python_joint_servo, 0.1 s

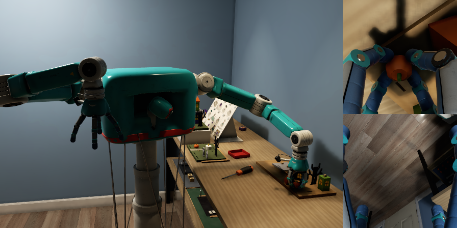R joints 72 75 -47 118 104 -103 -11, 381 -298 364, 0 1 -100, 30 96 1, 126, tips 0 -73 123, 72 0 123, 0 72 123, -72 0 123. L joints 21 68 -34 78 73 -74 3, 398 559 40, -2 1 -100, -100 5 2, 25, tips 0 18 123, 19 0 123, 0 -20 123, -19 0 123. Torso joints 556. Base. Camera 1305 -473 658, -88 41 -23, 42 91 0
right.servo_j([1.252, 1.306, -0.821, 2.066, 1.808, -1.802, -0.196])
right.gripper.move(0.126)
right.move_thumb(0.000, -0.073, 0.123)
right.move_index(0.072, 0.000, 0.123)
right.move_middle(0.000, 0.072, 0.123)
right.move_ring(-0.072, 0.000, 0.123)
left.servo_j([0.363, 1.187, -0.596, 1.356, 1.266, -1.299, 0.058])
left.gripper.move(0.025)
left.move_thumb(0.000, 0.018, 0.123)
left.move_index(0.019, 0.000, 0.123)
left.move_middle(0.000, -0.020, 0.123)
left.move_ring(-0.019, 0.000, 0.123)
torso.move(0.556)
base.move(0.000, 0.000, 0.000)

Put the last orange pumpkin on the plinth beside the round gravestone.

right.servo_j([1.252, 1.306, -0.821, 2.065, 1.808, -1.801, -0.197])
left.servo_j([0.381, 1.228, -0.581, 1.498, 1.274, -1.371, 0.149])
left.gripper.move(0.010)
left.move_thumb(0.000, 0.015, 0.122)
left.move_index(0.015, 0.000, 0.122)
left.move_middle(0.000, -0.016, 0.121)
left.move_ring(-0.015, 0.000, 0.122)
